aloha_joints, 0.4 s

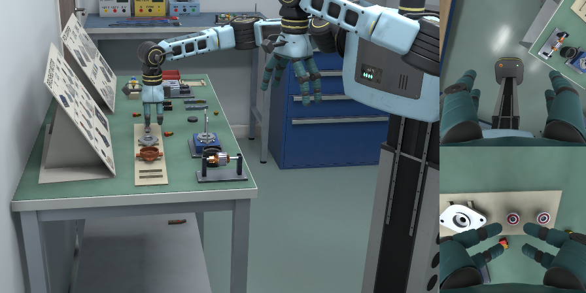R joints 49 77 -54 68 -96 83 -70, 436 -586 30, 0 0 -100, -52 -85 0, 27, tips 19 -21 109, 19 22 109, -19 21 109, -19 -21 109. L joints 106 6 -80 84 -75 103 -9, 408 -51 272, 0 0 -100, 0 -100 0, 112, tips 19 66 131, 19 -66 131, -19 -66 131, -19 66 131. Torso joints 746. Base. Camera 1297 790 657, -58 -71 -40, -78 63 2
[1.857, 0.106, -1.391, 1.464, -1.303, 1.802, -0.156, 1.00, 0.019, 0.066, 0.131, 0.019, -0.066, 0.131, -0.019, -0.066, 0.131, -0.019, 0.066, 0.131, 0.861, 1.346, -0.948, 1.192, -1.681, 1.449, -1.215, 0.24, 0.019, -0.021, 0.109, 0.019, 0.022, 0.109, -0.019, 0.021, 0.109, -0.019, -0.021, 0.109, 0.746, 0.000, 0.000, 0.000]

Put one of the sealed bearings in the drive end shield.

[1.857, 0.106, -1.391, 1.465, -1.303, 1.802, -0.155, 1.00, 0.019, 0.066, 0.131, 0.019, -0.066, 0.131, -0.019, -0.066, 0.131, -0.019, 0.066, 0.131, 0.832, 1.328, -0.960, 1.170, -1.679, 1.405, -1.222, 0.24, 0.019, -0.021, 0.109, 0.019, 0.021, 0.108, -0.019, 0.020, 0.108, -0.019, -0.021, 0.109, 0.746, 0.000, 0.000, 0.000]
